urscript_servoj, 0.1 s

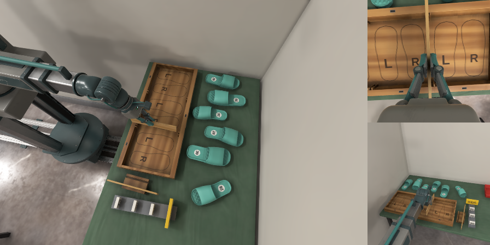R joints 3 92 37 85 0 -61 -1, 747 -42 100, 51 -3 -86, -4 -100 1, 5. Torso joints 588. Base. Camera 952 -341 810, -8 41 -91, 98 19 0
servoj([0.0610, 1.6014, 0.037, 0.085, 0.0029, -1.0659, -0.0214])
rq_move(242)
set_torso([0.588])
set_base([0.000, 0.000, 0.0000])

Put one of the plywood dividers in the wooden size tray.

servoj([-0.0574, 1.6008, 0.042, 0.089, -0.0546, -1.0849, 0.1029])
rq_move(255)
set_base([0.000, 0.000, 0.0001])
